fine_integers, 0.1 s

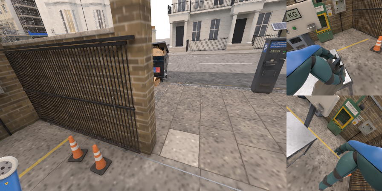R 495 -125 538, 0 0 -100, 100 0 0, 96, tips 15 -12 123, 21 106 124, 4 106 125. L 502 194 373, 0 -44 -90, -100 0 0, 51, tips 16 -14 125, 21 -78 125, 4 -82 125. Base. Camera -587 -249 1051, 36 -83 -43, -93 -36 -8
49516,-12520,53824,-22201,-22209,52,9600,1505,-1203,12307,2121,10562,12425,406,10631,12533,50152,19387,37254,19720,-19622,4574,5141,1558,-1358,12459,2093,-7770,12539,423,-8228,12530,0,0,0

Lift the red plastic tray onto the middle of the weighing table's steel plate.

49390,-12524,53872,-22209,-22217,48,9600,1500,-1198,12309,2123,10560,12426,403,10630,12534,50047,19385,37315,19728,-19632,4583,3669,1628,-3006,12254,2097,-6765,12442,402,-7646,12432,1966,1802,-182
